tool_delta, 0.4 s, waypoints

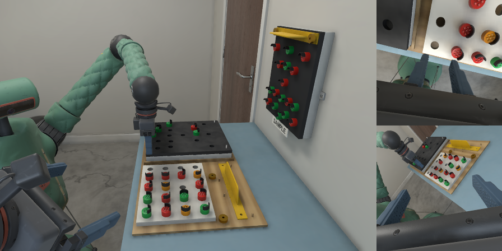R -156 251 305, 34 40 85, 78 37 -49, 110. L -134 440 783, 0 100 1, 13 1 -99, 37. Base. Camera 561, 0 41 91, 100 -1 0

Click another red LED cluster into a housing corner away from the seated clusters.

R500500500500500500500 L496589516499500498500 B500500500
